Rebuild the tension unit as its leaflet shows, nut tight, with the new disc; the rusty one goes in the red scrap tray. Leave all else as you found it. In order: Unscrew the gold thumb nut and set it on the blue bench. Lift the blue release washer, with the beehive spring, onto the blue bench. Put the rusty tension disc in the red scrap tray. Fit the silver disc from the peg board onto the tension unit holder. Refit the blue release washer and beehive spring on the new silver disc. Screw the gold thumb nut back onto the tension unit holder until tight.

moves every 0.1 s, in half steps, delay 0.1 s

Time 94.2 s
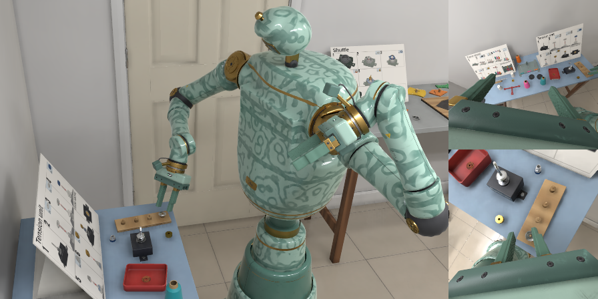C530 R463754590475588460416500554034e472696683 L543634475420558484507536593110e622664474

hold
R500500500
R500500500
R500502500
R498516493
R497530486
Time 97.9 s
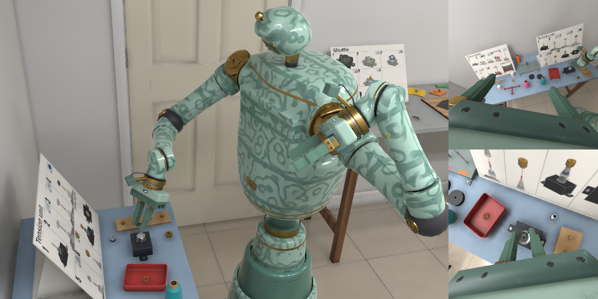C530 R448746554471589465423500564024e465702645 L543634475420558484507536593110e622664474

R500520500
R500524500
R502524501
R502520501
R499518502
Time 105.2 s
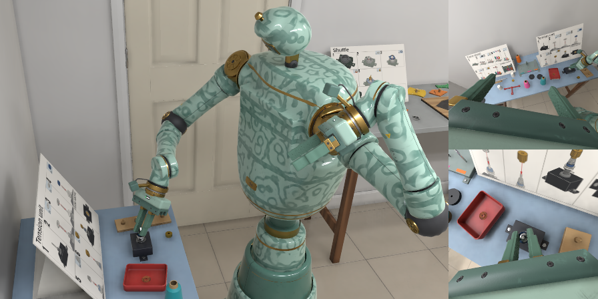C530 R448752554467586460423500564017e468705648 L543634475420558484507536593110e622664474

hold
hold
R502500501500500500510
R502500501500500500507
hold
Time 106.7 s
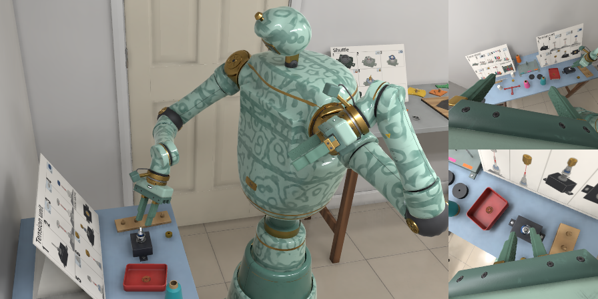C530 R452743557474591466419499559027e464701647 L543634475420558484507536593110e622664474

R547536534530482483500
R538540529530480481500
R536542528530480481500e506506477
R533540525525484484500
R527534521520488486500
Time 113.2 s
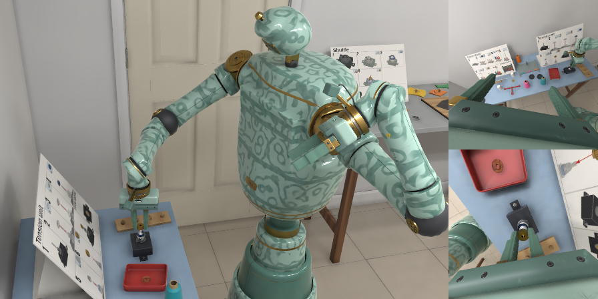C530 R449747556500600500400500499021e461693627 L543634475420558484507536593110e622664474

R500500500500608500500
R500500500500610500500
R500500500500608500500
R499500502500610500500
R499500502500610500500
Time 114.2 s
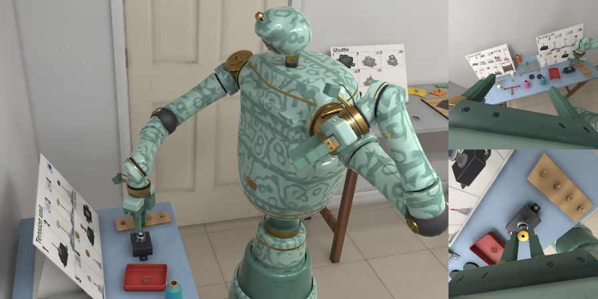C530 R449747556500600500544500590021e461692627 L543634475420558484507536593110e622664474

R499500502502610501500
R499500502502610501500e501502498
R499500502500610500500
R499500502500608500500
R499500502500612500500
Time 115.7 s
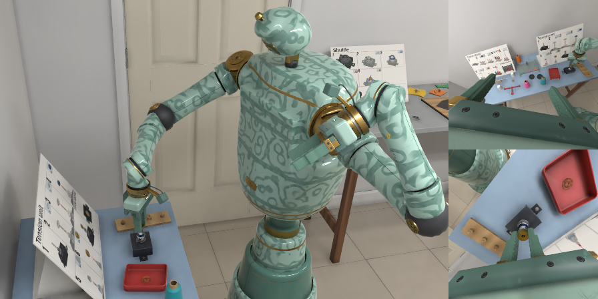C530 R449747556500600500464500407021e458689627 L543634475420558484507536593110e622664474

hold
hold
R500500500500500500500
hold
R500500500500500500510
R499500502500500500507
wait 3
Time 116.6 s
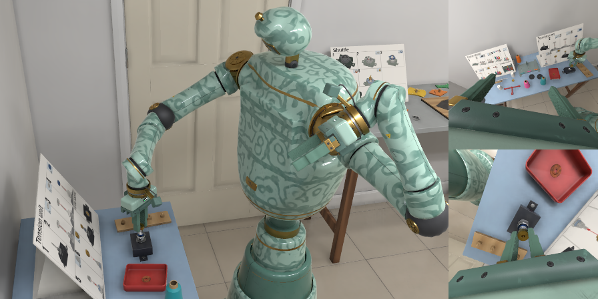C530 R449747556500600500446500416021e458688627 L543634475420558484507536593110e622664474

hold
R502498501500492500500e505506498
R503498499500454500500
R503500499500412500500
R500500500500390500500
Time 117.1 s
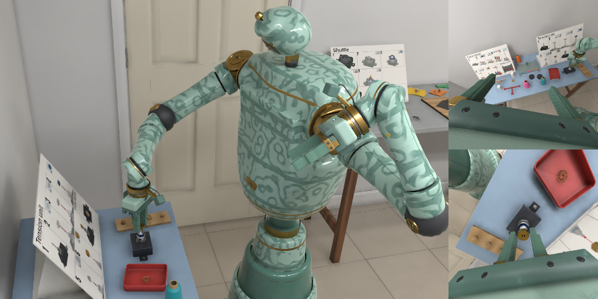C530 R449747556500600500467500405028e459689627 L543634475420558484507536593110e622664474

R499500502500388500500
R500500500500390500500
R500498500500390500500
R500498500500388500500
R501500503500386500500
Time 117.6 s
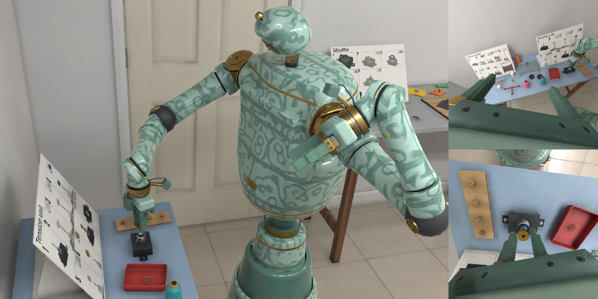C530 R449747556500600500565500424028e459690627 L543634475420558484507536593110e622664474

R502500501500388500500
R500500500500388500500
R500500500500388500500
R500500500500386500500
R502498501500388500500e505510498
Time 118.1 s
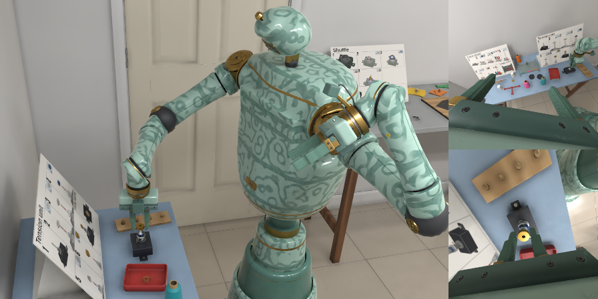C530 R449747556500600500598500519028e460691627 L543634475420558484507536593110e622664474

R502498501500390500500
R500500500500388500500
R500500500499388502500
R500500500500388500500
R499498502500390500500
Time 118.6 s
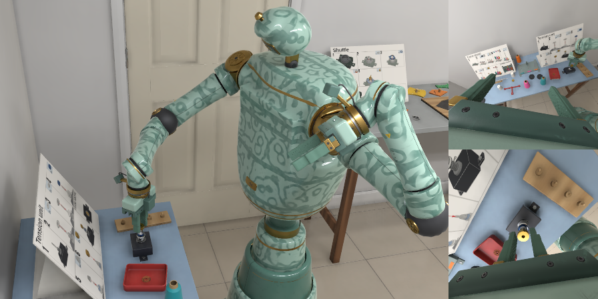C530 R449747556500600500534500594028e461692627 L543634475420558484507536593110e622664474

R500498500500388500500
R501500503500388500500
R502500501498388499500
R500500500498386499500
R500498500500388500500
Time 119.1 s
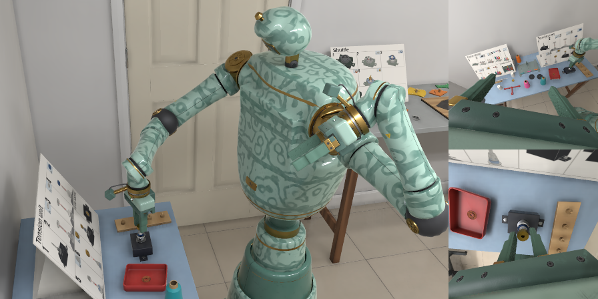C530 R449747556500600500436500577028e461693627 L543634475420558484507536593110e622664474

R500498500500388500500
R500500500500390500500
R501500503500396500500
R501500503500434500500
R500500500500476500500
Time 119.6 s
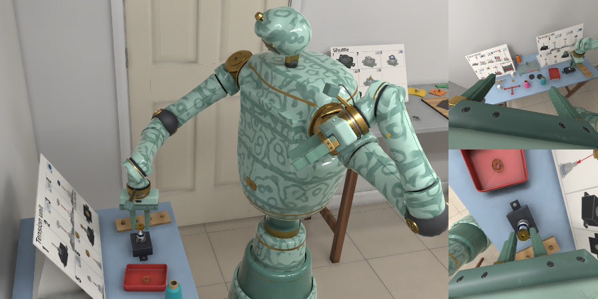C530 R449747556500600500401500489028e461693627 L543634475420558484507536593110e622664474

hold
R500498500500500500490
hold
hold
hold
R499498502500508500495
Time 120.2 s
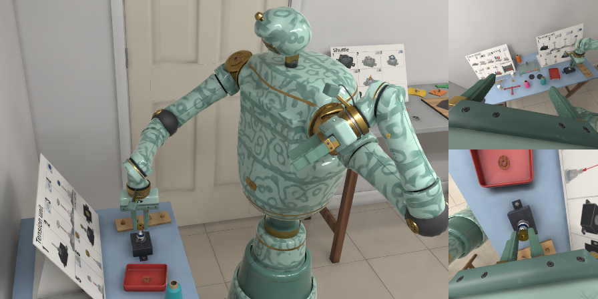C530 R449747556500600500401500484021e461693626 L543634475420558484507536593110e622664474

R499498502500548500500
R499498502500588500500e504504501
R499498502500608500500
R499498502500612500500
R499498502500612500500
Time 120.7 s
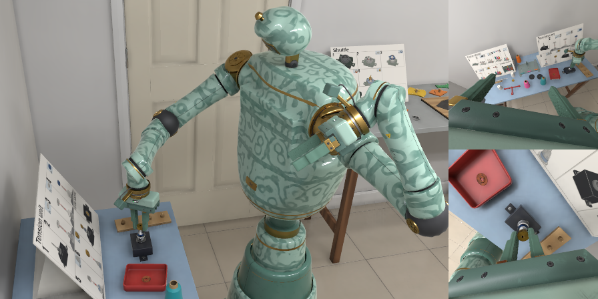C530 R449747556500600500408500538021e462694626 L543634475420558484507536593110e622664474

R499498502500612500500
R499498502500610500500
R499498502502612501500
R499498502502612501500
R499498502502612501500
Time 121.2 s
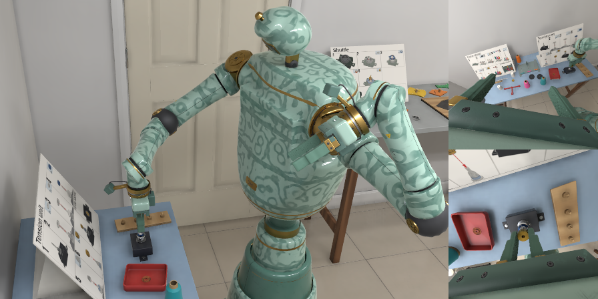C530 R449747556500600500487500599021e461693627 L543634475420558484507536593110e622664474

R499498502500612500500
R499498502500610500500
R499498502502612501500
R499498502502612501500
R499498502502612501500e501500498
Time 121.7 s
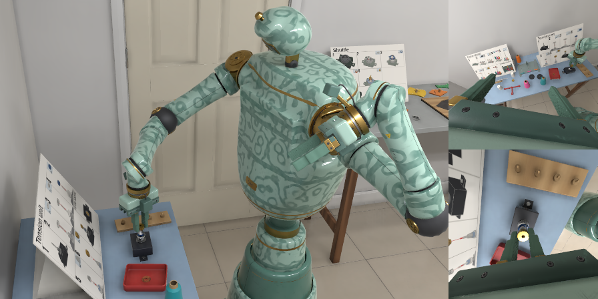C530 R449747556500600500579500561021e460692627 L543634475420558484507536593110e622664474

R499498502500610500500
R499498502500610500500
R499498502500614500500
R499498502500612500500
R499498502500610500500
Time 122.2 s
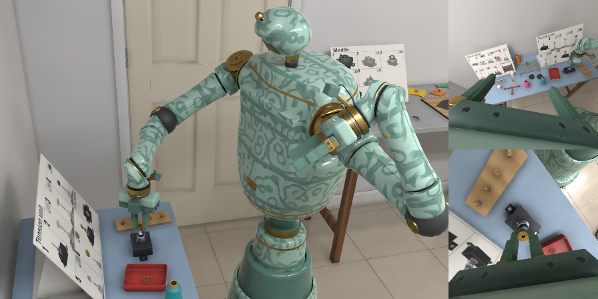C530 R449748556500600500592500462021e460691627 L543634475420558484507536593110e622664474

R499498502500610500500
R499498502500612500500
R499498502500614500500
R499498502500614500500
R499498502500612500500
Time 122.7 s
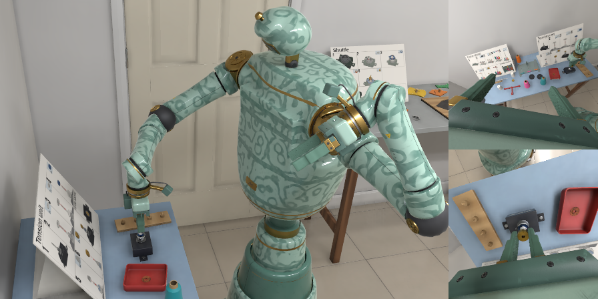C530 R449748556500600500514500401021e459690627 L543634475420558484507536593110e622664474

R499498502500604500500
R499498502500566500500
R499498502500524500500
hold
hold
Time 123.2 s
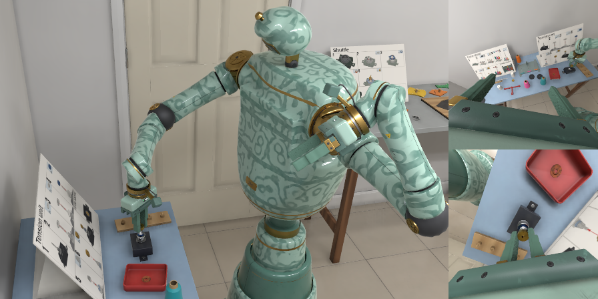C530 R449748556500600500445500416021e458689627 L543634475420558484507536593110e622664474

R499498502500498500510
R499498502500498500507
R502500501500492500500
R502500501500454500500e505508498
R502500501500410500500
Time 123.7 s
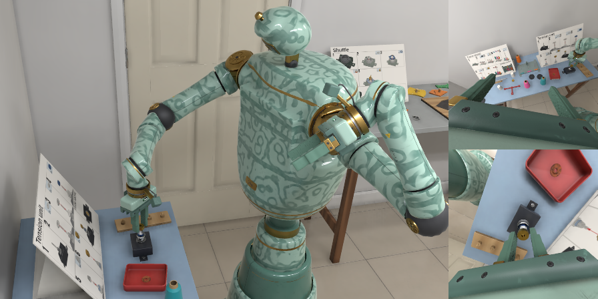C530 R449747556500600500447500415028e458689627 L543634475420558484507536593110e622664474

R500500500500390500500
R500498500500390500500
R500498500500390500500
R500500500500386500500
R500500500500386500500
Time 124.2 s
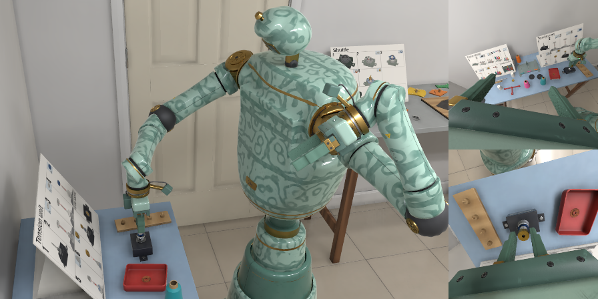C530 R449747556500600500537500407028e459690627 L543634475420558484507536593110e622664474

R502498501500388500500
R502498501500388500500
R502500501500388500500
R500500500500386500500
R500500500500386500500
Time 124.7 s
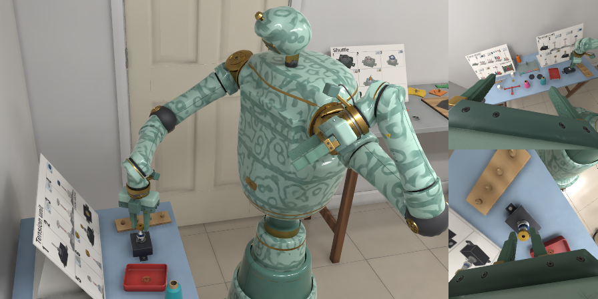C530 R449747556500600500599500486028e460691627 L543634475420558484507536593110e622664474

R500500500500388500500
R499500502500390500500
R499498502500388500500e506510502
R502498501498388499500
R503500499498388499500
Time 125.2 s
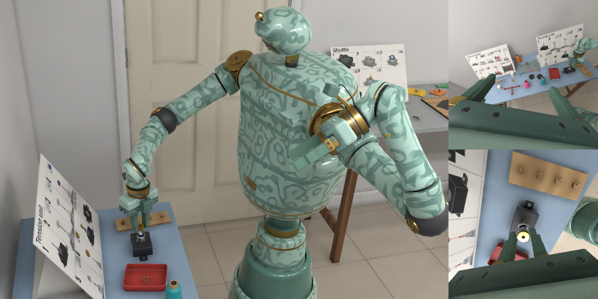C530 R449747556500600501561500579028e461692627 L543634475420558484507536593110e622664474

R500500500500390500500
R499500502500388500500
R499498502500388500500
R500500500499388502500
R502500501498388499500
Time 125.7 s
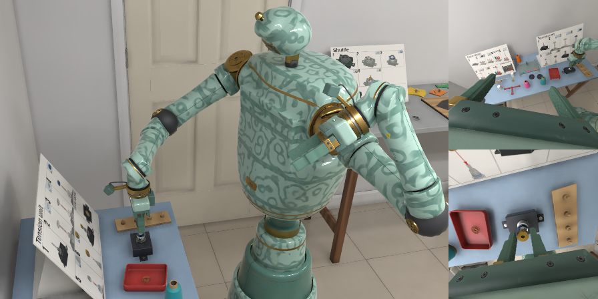C530 R449747556500600500462500592028e461693626 L543634475420558484507536593110e622664474

R502500501500388500500
R500498500500388500500
R500498500500388500500
R499498502498396499500
R499500502498434499500
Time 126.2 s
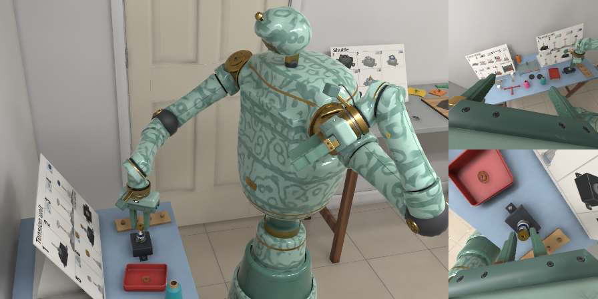C530 R449747556500600500401500514028e462693626 L543634475420558484507536593110e622664474

R500500500
hold
R500498500500500500490
hold
hold
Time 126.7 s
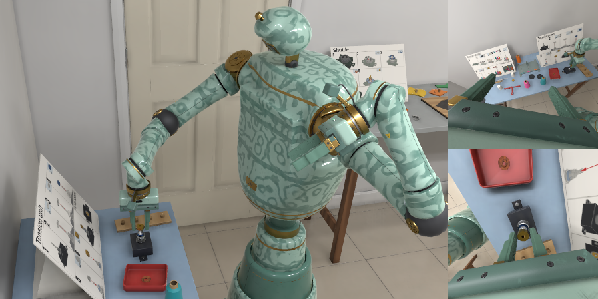C530 R449748556500600500401500484026e462694627 L543634475420558484507536593110e622664474

R500500500500502500495
R500500500500508500500
R500500500500546500500
R500500500502588501500
R500500500502608501500
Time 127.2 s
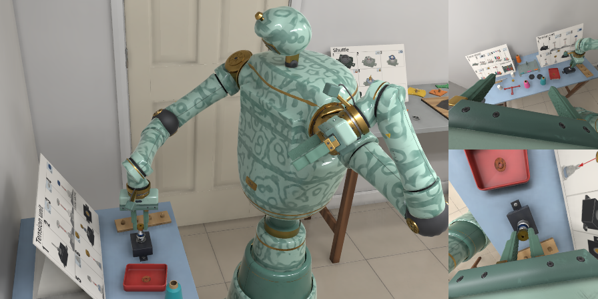C530 R449747556500600500400500499021e462693627 L543634475420558484507536593110e622664474

R499500502500612500500e502504501
R499500502499612502500
R499500502499612502500
R499500502500614500500
R499500502500612500500
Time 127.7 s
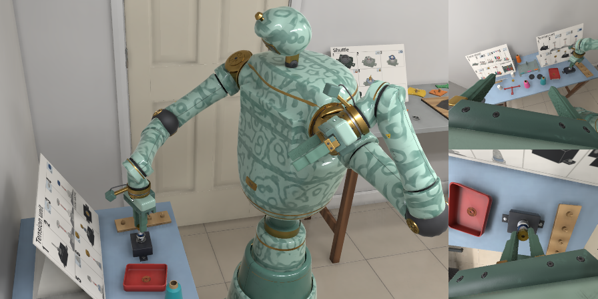C530 R449748556500600500447500585021e461693627 L543634475420558484507536593110e622664474

R499500502500610500500
R499500502502612501500
R499500502502612501500
R499500502500612500500
R499500502500610500500
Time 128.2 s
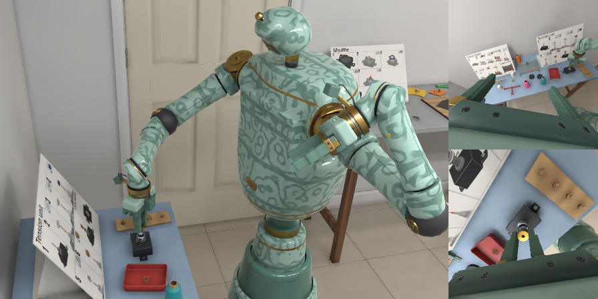C530 R449748556500600500548500588021e461692627 L543634475420558484507536593110e622664474

R499500502500612500500
R499500502500612500500
R499500502500612500500
R499500502500612500500
R499500502500614500500e502502501
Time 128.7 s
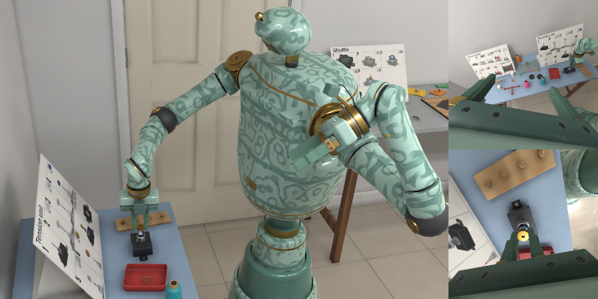C530 R449748556500600500600500504021e460691627 L543634475420558484507536593110e622664474

R499500502500612500500
R499500502500612500500
R499500502500612500500
R499500502500612500500
R499500502500612500500
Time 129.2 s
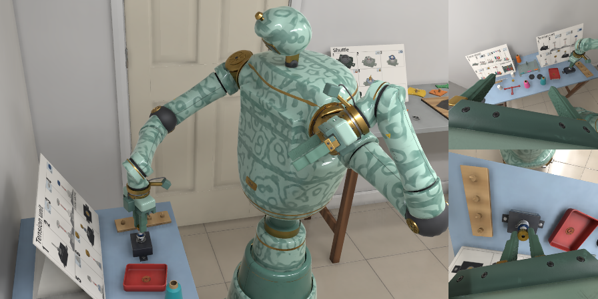C530 R449748556500600500553500415021e460691627 L543634475420558484507536593110e622664474

R499500502500614500500
R499500502500612500500
R499500502500606500500
R499500502500566500500
hold
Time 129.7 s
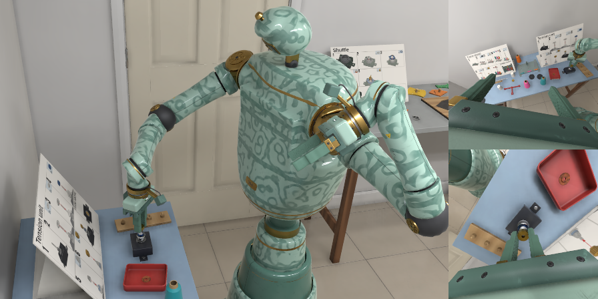C530 R449748556500600500455500411021e459689627 L543634475420558484507536593110e622664474

R499500502500504500500
hold
hold
R499500502500498500510
R499500502500498500507
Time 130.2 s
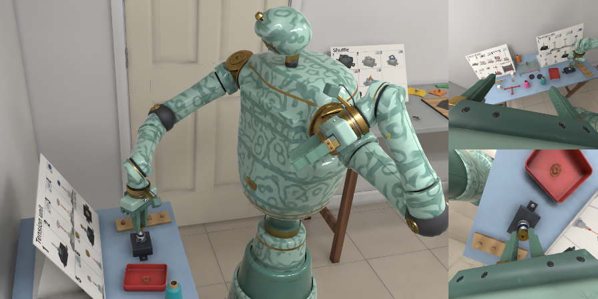C530 R449748556500600500445500416021e459689627 L543634475420558484507536593110e622664474

R500500500500500500500
hold
R502498501500492500500
R502498501500454500500
R500498500500412500500
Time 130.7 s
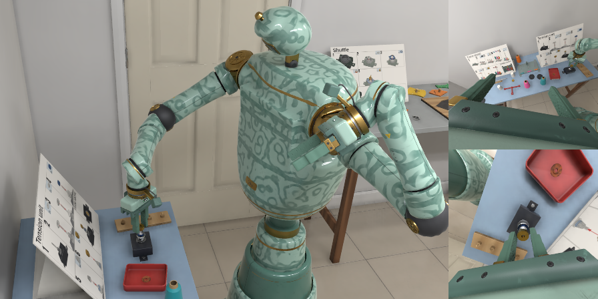C530 R449748556500600500448500415028e459689627 L543634475420558484507536593110e622664474

R500500500500390500500
R500500500500388500500
R502500501500390500500
R502498501500388500500
R500498500500386500500e507510498
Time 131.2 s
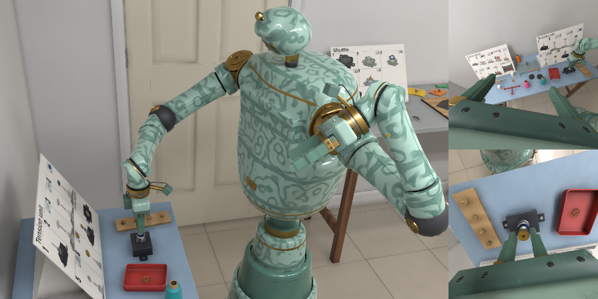C530 R449748556500600500537500407028e459690627 L543634475420558484507536593110e622664474

R500500500500388500500
R502500501500388500500
R500498500500388500500
R500498500500388500500
R500500500500388500500
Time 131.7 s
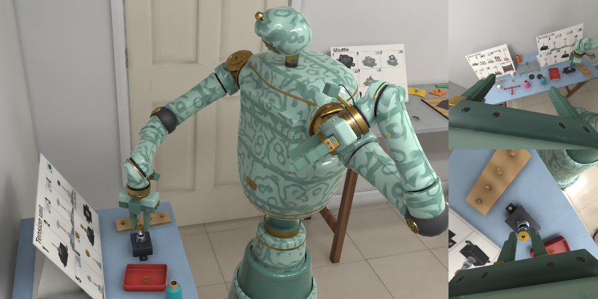C530 R449748556500600500599500487028e460692627 L543634475420558484507536593110e622664474

R502500501500386500500
R501500503500388500500
R500500500500388500500
R500500500500388500500
R500498500500388500500
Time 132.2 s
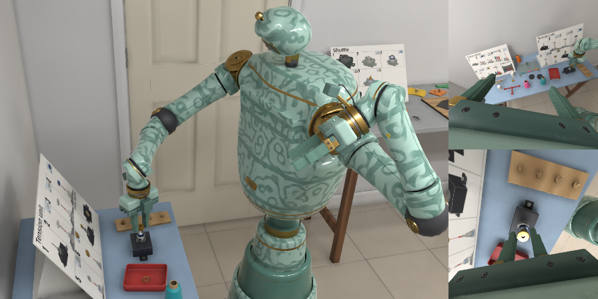C530 R449748556500600500562500579028e461692627 L543634475420558484507536593110e622664474

R502498501500386500500
R502500501498386499500
R499500502498388499500
R499500502500390500500
R500498500500388500500
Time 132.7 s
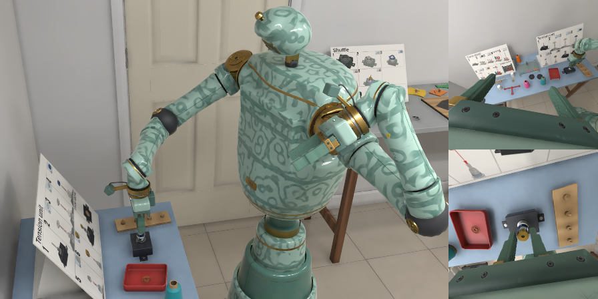C530 R449748556500600500462500593028e461693627 L543634475420558484507536593110e622664474

R500498500500390500500
R500500500498388499500
R502500501498388499500e506510502
R499500502500396500500
R500500500500436500500
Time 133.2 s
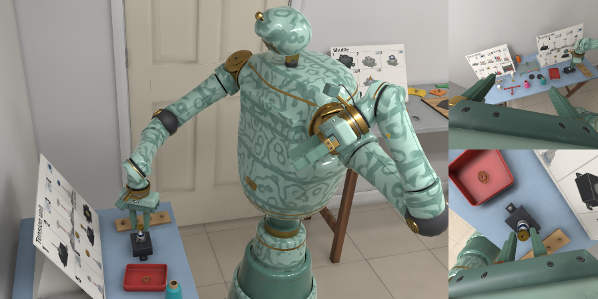C530 R449748556500600500401500513028e462694627 L543634475420558484507536593110e622664474

R500498500500476500500
hold
R499498502499500502489
hold
hold
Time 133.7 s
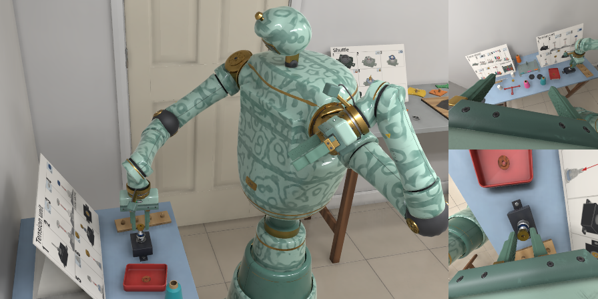C530 R449748556500600500401500484026e462694626 L543634475420558484507536593110e622664474

R500500500
R500500500500508500500
R500500500500546500495
R500500500500588500500
R500500500500608500500
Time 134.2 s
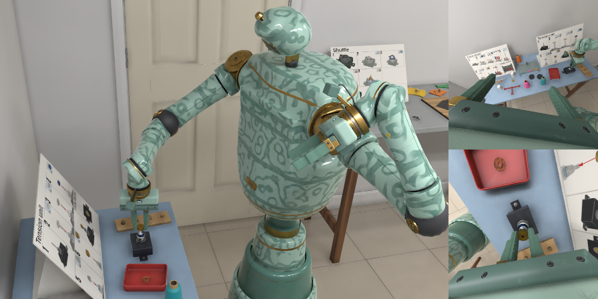C530 R449748556500600500400500499021e462694627 L543634475420558484507536593110e622664474

R500500500500612500500
R500500500500612500500
R500500500500612500500
R499500502500612500500
R499500502500612500500
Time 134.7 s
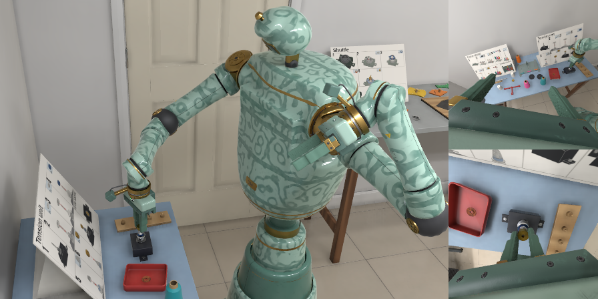C530 R449748556500600500448500585021e461693627 L543634475420558484507536593110e622664474

R499500502500612500500
R499500502500612500500e502504501
R499500502500612500500
R499500502500612500500
R499500502500612500500
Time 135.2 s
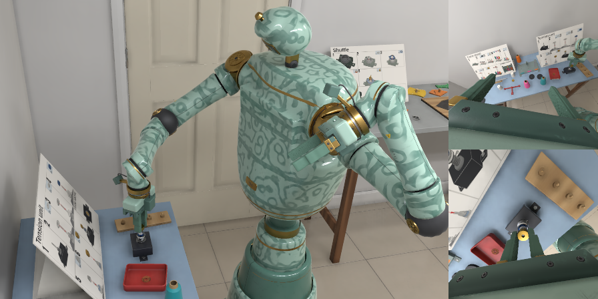C530 R449748556500600500547500588021e461693627 L543634475420558484507536593110e622664474

R499500502500614500500
R499500502502614501500
R499500502502612501500
R499500502500610500500
R499500502500612500500
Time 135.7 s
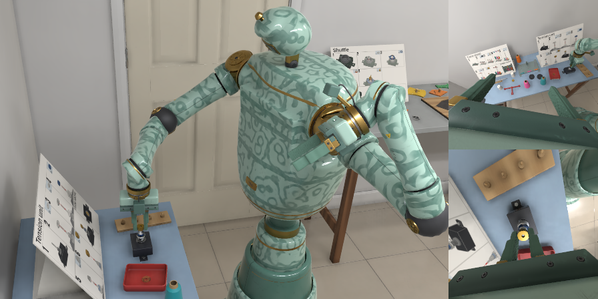C530 R449748555500600500600500503021e460691627 L543634475420558484507536593110e622664474

R499500502500612500500
R499500502500610500500
R501500503500610500500
R501500503500612500500e502502501
R501500503500612500500
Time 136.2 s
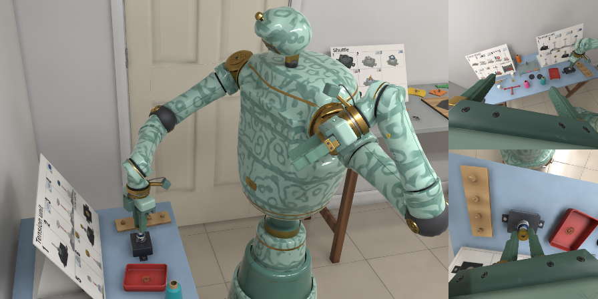C530 R449748556500600500553500415021e459690627 L543634475420558484507536593110e622664474

R501500503500612500500
R501500503500612500500
R499500502500604500500
R499500502500566500500
R499500502500524500500
